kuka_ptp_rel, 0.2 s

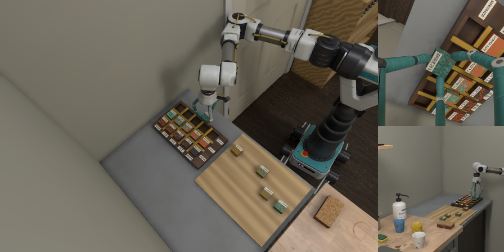R joints 100 85 -84 116 90 -100 39, 474 -512 84, 5 -7 -100, 99 -16 6, 40, tips 0 -25 198, 24 12 199, -24 12 199. Torso joints 289. Base. Camera 965 -90 1145, -33 -37 -87, -61 79 -11

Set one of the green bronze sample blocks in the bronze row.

PTP_REL {A1 -1.44, A2 1.18, A3 0.84, A4 -6.54, A5 -2.54, A6 1.16, A7 -7.97}
GRIP(25.1)
